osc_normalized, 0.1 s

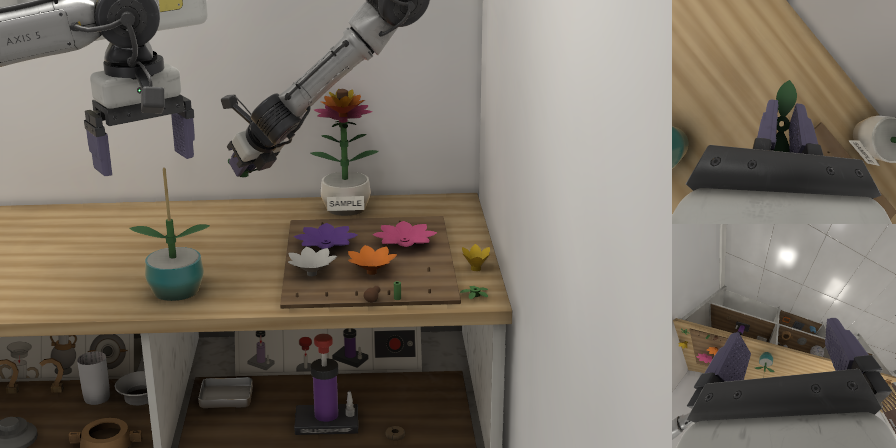R 505 -139 492, 0 0 -100, 0 -100 0, 94. L -204 327 172, -69 -12 -71, -17 99 0, 18. Base. Camera 1715 -580 927, -80 46 -39, 52 86 -3

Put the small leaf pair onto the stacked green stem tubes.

[0.000, 0.000, 0.000, 0.000, 0.000, 0.000, -1.00, 0.062, -0.106, 0.084, -0.007, 0.003, 0.127, 1.00, 0.000, 0.000, 0.000]
